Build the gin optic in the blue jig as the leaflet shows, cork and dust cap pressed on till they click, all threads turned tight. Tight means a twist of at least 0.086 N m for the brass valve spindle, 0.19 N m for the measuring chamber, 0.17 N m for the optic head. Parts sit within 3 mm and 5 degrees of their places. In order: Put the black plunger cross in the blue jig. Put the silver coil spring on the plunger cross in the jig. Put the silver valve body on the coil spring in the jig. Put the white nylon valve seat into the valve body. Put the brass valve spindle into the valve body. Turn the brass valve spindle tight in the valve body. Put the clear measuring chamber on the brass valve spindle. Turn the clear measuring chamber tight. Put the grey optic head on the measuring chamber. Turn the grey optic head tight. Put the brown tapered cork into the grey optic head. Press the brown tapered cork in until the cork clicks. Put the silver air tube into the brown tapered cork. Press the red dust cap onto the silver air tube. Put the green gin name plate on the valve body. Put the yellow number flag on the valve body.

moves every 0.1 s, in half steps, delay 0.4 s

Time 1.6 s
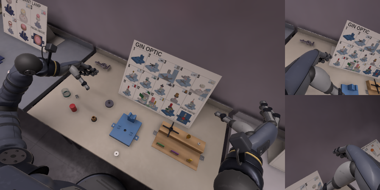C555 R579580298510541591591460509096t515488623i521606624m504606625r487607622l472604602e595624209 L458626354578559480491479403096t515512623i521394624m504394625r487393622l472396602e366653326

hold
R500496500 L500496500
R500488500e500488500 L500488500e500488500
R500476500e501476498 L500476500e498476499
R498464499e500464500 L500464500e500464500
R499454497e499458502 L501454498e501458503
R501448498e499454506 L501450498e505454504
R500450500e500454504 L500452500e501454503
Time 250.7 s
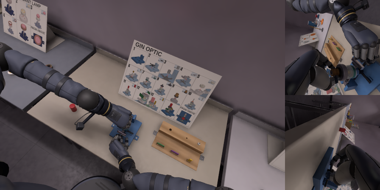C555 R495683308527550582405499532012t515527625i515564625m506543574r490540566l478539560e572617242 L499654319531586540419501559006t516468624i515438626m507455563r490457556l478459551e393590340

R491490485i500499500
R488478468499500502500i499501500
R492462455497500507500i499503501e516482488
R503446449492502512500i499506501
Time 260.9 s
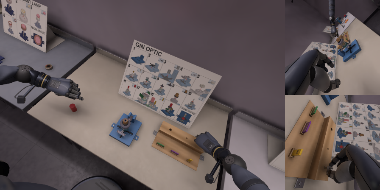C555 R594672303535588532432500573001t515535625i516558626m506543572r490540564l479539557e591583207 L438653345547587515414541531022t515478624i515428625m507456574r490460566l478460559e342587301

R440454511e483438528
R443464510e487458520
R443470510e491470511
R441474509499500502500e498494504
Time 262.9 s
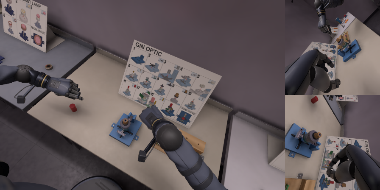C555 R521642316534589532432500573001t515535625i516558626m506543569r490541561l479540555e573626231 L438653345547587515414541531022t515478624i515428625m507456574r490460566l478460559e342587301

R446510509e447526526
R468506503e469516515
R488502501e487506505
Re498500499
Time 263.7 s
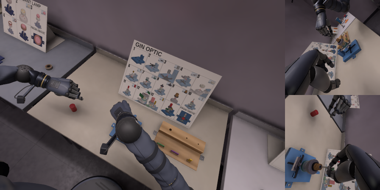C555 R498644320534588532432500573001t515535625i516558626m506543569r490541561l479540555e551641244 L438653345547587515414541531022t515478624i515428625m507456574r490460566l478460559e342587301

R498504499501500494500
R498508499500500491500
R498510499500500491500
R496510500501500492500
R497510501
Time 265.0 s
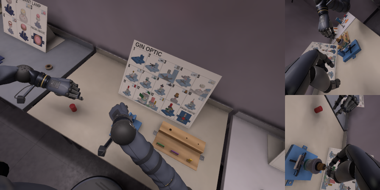C555 R497649319541585532432505573001t515535625i516558626m506543569r490541561l479540555e550642244 L438653345547587515414541531022t515478624i515428625m507456574r490460566l478460559e342587301

R501508498
hold
R500502500
hold
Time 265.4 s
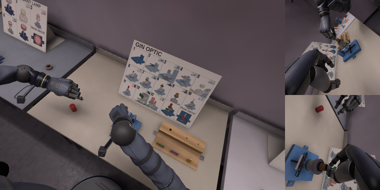C555 R497651320541585532432505573001t515535625i516558626m506543569r490541561l479540555e550643243 L438653345547587515414541531022t515478624i515428625m507456574r490460566l478460559e342587301

hold
Rt500504499i501496499
Rt500501500i500499500
Rt500499500i500501500
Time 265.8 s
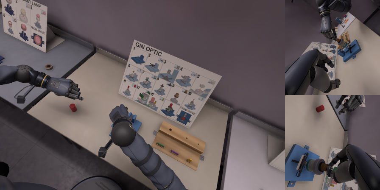C555 R497652320541585532432505573001t515535625i516558626m506543569r490541561l479540555e550643242 L438653345547587515414541531022t515478624i515428625m507456574r490460566l478460559e342587301

Rt500498500i499502500
Rt500496500i499504500
Rt500495500i499507500m500500501r500500501l500500501
Rt500495499i499506499m500500502r500500502l500500502
Rt501497499i500504499m500500502l500499503
Rm500500502r500500502
Rm500500502r499500502l500499502
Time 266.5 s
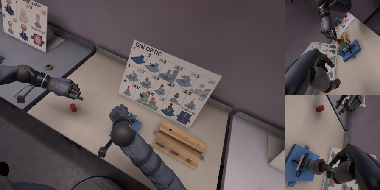C555 R497652320541585532432505573007t515531625i515562626m506543569r491541561l479540555e550643242 L438653345547587515414541531022t515478624i515428625m507456574r490460566l478460559e342587301

Rm500500502
Rt500500501m500500502r500500502l500500501
hold
Rr500499501
hold
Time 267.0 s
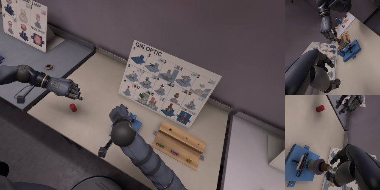C555 R497652320541585532432505573012t515528624i515566625m506543573r490541565l478539559e550643242 L438653345547587515414541531022t515478624i515428625m507456574r490460566l478460559e342587301

R499496497t500499500i500501500 L496500498499498502500t500505500i500495500
R493482492 L489502495501494507500
R490466487499500502500 L482506492506490511500
R502450481499498506500 L472512490508484517500
R527446475501494512500 L468520488511480520500
R558452464504492515500e529512454 L469530486514478524500
R575464459503492517500e537518433 L474534489514478522500
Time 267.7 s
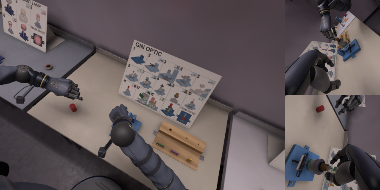C555 R496649319541586532432505573013t515527625i515567625m506543574r490540566l478539559e549642244 L436654345543589517412538529028t515482624i515423625m507456574r490460566l478460559e340587298

R567480464502494516500 L484530493512482516500
R552490473501496512500 L489526495510486513500
R545496478502496510500 L490526498510488513500
R542496479502496510500 L491524496508488510500
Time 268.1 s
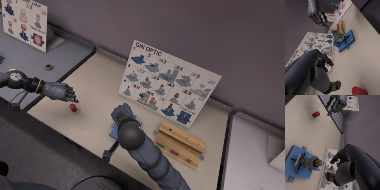C555 R503639312531588535429497570014t515527625i515567625m506543574r490540566l478539559e555643236 L429659343526592530404522517029t515483624i515423625m507456574r490460566l478460559e337584292

R543498478500496509500 L494522493507490508500
R541502477501496507500 L497518497507492508500
R538504478501496507500 L497518497507492508500
R537502481503496508500 L496518498507492508500
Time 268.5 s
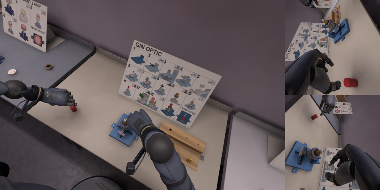C555 R514637307522590538427489567014t515527625i515567625m506543574r490540566l478539559e562644224 L426665342513591539401511508029t515483624i515423625m507456574r490460566l478460559e338581293

R542504479502496510500e523490440 L496518498507490508500
R561516466502494514500 L498520499507490508500
R581524455504492520500 L501518498510490507500
R589534452506490520500 L503510499
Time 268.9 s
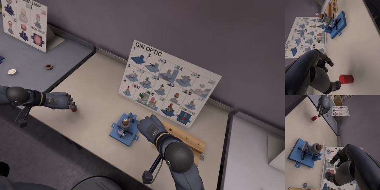C555 R523637302515591539426484565014t515527625i515567625m506543574r490540566l478539559e566643213 L425669341506589544400505502029t515483624i515423625m507456574r490460566l478460559e338584293

R586540455506490520500e508472398
R574546461505492518500e498480420
R560546468504492515500 L497502501
R543542478503494512500
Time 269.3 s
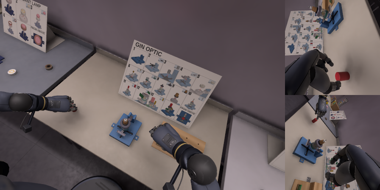C555 R536640294503590543425474560014t515527625i515567625m506543574r490540566l478539559e570640191 L424673341498587550400500495029t515483624i515423625m507456574r490460566l478460559e338588293

R531534485503496508500
R515520491
hold
hold
